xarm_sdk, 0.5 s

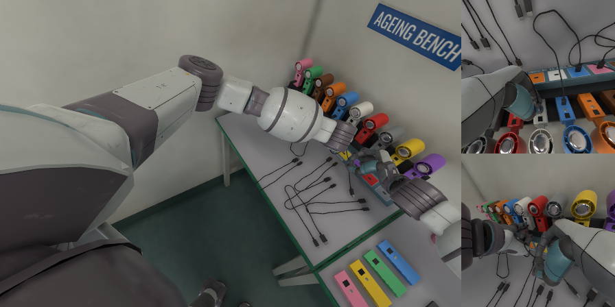R 676 -112 124, 18 68 -71, 97 -25 0, 0, tips 24 43 133, 30 59 133, 9 56 79. L 819 -53 132, 98 -15 -10, 13 17 98, 0, tips 21 -48 152, 25 -68 155, 9 -56 78. Base. Camera 105 40 743, 48 31 -82, 54 -84 0
right.set_servo_cartesian([676.3, -112.3, 123.6, 179.7, -44.8, 76.0])
right.set_gripper_position(0)
right.move_thumb(24.2, 43.2, 132.8)
right.move_index(30.1, 59.2, 133.2)
right.move_middle(8.6, 56.1, 78.9)
left.set_servo_cartesian([818.7, -53.0, 131.8, 96.0, 10.6, 82.6])
left.set_gripper_position(0)
left.move_thumb(20.8, -48.2, 152.2)
left.move_index(25.5, -68.0, 155.0)
left.move_middle(8.7, -55.6, 78.3)
base.move(0.0, 0.0, 0.0)

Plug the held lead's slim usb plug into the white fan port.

right.set_servo_cartesian([677.6, -113.0, 122.1, 179.8, -44.8, 75.9])
right.move_thumb(25.1, 51.7, 128.4)
right.move_index(30.3, 53.8, 129.8)
right.move_middle(8.7, 56.2, 78.9)
left.set_servo_cartesian([815.7, -51.5, 131.9, 95.8, 10.6, 82.5])
left.move_thumb(25.2, -78.9, 138.4)
left.move_index(30.6, -36.2, 139.6)
left.move_middle(8.8, -55.6, 78.2)
base.move(0.1, 0.0, 0.0)
